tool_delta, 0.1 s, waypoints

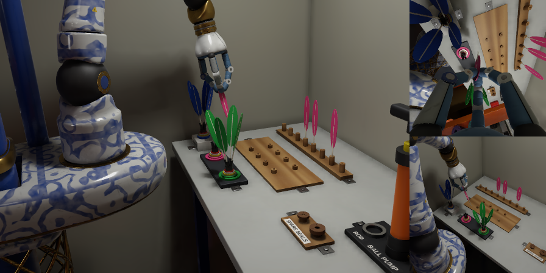R 28 270 1118, 20 97 -14, 82 -24 -52, 1, tips 0 -9 147, 7 4 147, -7 5 147. Base. Camera 475, -2 35 94, 100 6 0

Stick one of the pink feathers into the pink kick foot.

R468469493500500500499t500504499i498497498m502497499 B499499500
